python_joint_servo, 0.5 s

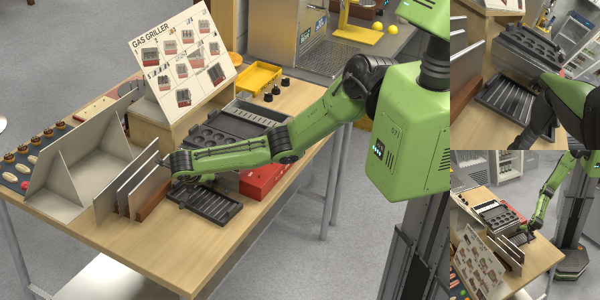R joints 16 31 63 -101 131, 388 -507 878, 9 -6 -99, -81 -59 -4, 96, tips 15 -25 115, 21 118 116, 4 119 117, -13 120 114. Torso joints 867. Base. Camera 712 732 2008, -26 -76 -60, -95 32 0
arm.servo_j([0.282, 0.534, 1.094, -1.771, 2.295])
arm.gripper.move(0.096)
arm.move_thumb(0.015, -0.025, 0.115)
arm.move_index(0.021, 0.118, 0.116)
arm.move_middle(0.004, 0.119, 0.117)
arm.move_ring(-0.013, 0.120, 0.114)
torso.move(0.867)
base.move(0.000, 0.000, 0.000)

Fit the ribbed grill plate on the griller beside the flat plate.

arm.servo_j([0.241, 0.548, 1.039, -1.678, 2.314])
arm.move_middle(0.004, 0.119, 0.118)
arm.move_ring(-0.012, 0.120, 0.113)
